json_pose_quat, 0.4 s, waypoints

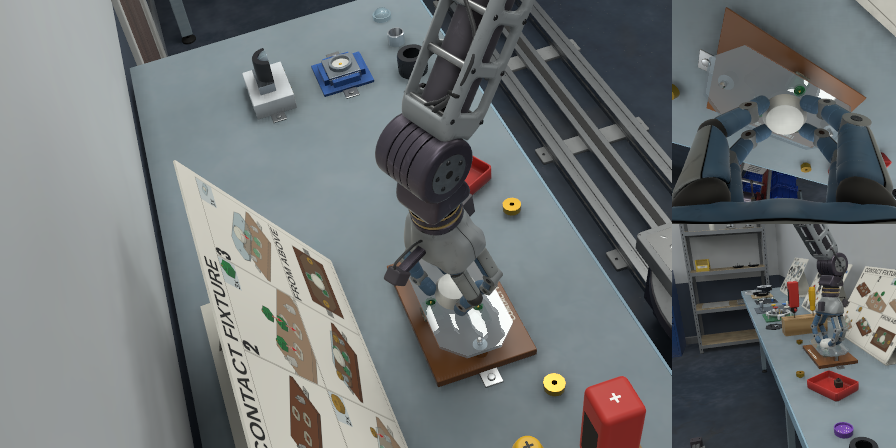R 734 214 55, -10 -6 -99, 50 -87 0, 32, tips 19 -23 146, 18 26 146, -18 25 146, -18 -24 145. Base. Camera 939 870 924, -8 -68 -72, -95 28 -16
{"arm": {"position": [0.734, 0.214, 0.055], "rotation": [0.018, 0.964, 0.259, -0.058], "gripper": 0.032, "thumb": [0.019, -0.023, 0.146], "index": [0.018, 0.026, 0.146], "middle": [-0.018, 0.025, 0.146], "ring": [-0.018, -0.024, 0.145]}, "base": [0.000, 0.000, 0.000]}

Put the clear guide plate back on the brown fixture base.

{"arm": {"position": [0.735, 0.212, 0.053], "rotation": [0.018, 0.964, 0.258, -0.057], "gripper": 0.018, "thumb": [0.018, -0.001, 0.138], "index": [0.018, -0.005, 0.134], "middle": [-0.018, -0.004, 0.133], "ring": [-0.018, 0.004, 0.133]}}
